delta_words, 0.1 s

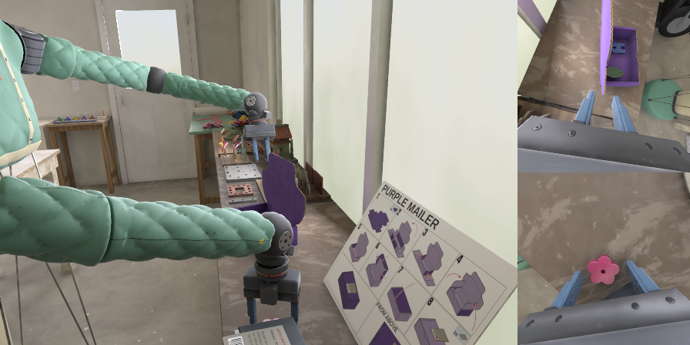R 11 538 667, 0 100 0, 97 0 -22, 77. L 0 343 1313, 9 87 -49, -98 -1 -19, 31. Base. Camera 560, -1 29 96, 100 4 0

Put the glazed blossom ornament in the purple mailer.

R down 7 tipaway 0 L right 0 B500500500
